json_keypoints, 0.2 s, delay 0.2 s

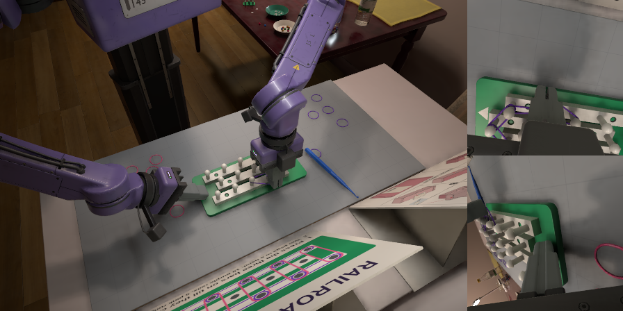R 444 -158 32, 20 76 -62, -15 -60 -78, 0. L 536 -18 55, 13 -3 -99, -25 -97 0, 2. Base. Camera 760 -314 612, -48 38 -79, 64 77 -1
{"right": {"points": [419.7, -248.7, 107.3, 445.1, -151.9, 40.3, 442.1, -164.0, 24.7]}, "left": {"points": [520.5, -14.1, 173.6, 532.9, -28.7, 54.7, 538.3, -7.8, 54.6]}, "base": [0.0, 0.0, 0.000]}

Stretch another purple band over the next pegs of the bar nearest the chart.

{"right": {"points": [420.2, -247.0, 99.0, 444.8, -151.1, 30.5, 441.6, -163.6, 14.9]}, "left": {"points": [522.5, -16.6, 172.0, 533.9, -36.1, 53.1, 541.7, -5.5, 53.0]}}
